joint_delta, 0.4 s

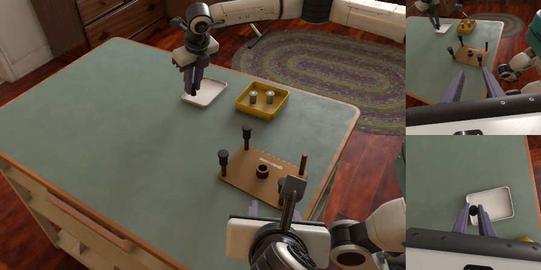R joints 94 32 -98 50 -97 81 -116, 663 -367 56, 19 -19 -96, -71 -71 0, 22. L joints 95 69 -89 110 134 -63 -57, 418 144 174, 0 -77 -64, -100 0 0, 48. Torso joints 226. Base. Camera 449 497 689, 16 -71 -69, -99 -16 -7

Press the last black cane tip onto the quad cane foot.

R554578496784498574729496 L500500500500499500500500 B500500500
